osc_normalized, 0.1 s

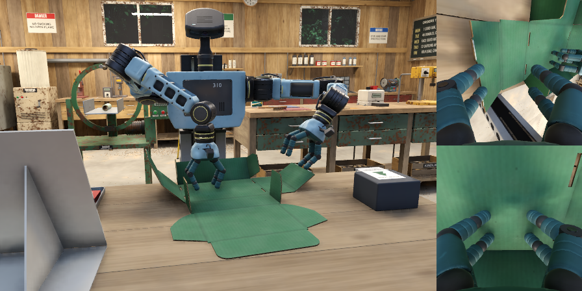R 451 -56 16, 0 1 -100, 9 -100 -1, 47, tips 19 -32 130, 19 31 130, -19 30 130, -19 -30 130. L 454 235 86, 5 -59 -80, 7 -80 60, 61, tips 19 37 131, 19 -41 131, -19 -41 131, -19 37 131. Base. Camera 1435 -177 334, -97 16 -20, 17 99 -1

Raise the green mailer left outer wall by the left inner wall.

[0.000, 0.000, 0.000, 0.000, 0.000, 0.000, 0.02, 0.000, 0.000, 0.000, 0.000, 0.000, 0.000, 0.000, 0.000, 0.000, 0.000, 0.000, 0.000, 0.008, -0.054, 0.037, 0.000, 0.000, 0.000, 0.09, 0.000, 0.000, 0.000, 0.000, 0.007, 0.000, 0.000, 0.000, 0.000, 0.000, 0.000, 0.000, 0.000, 0.000, 0.000]
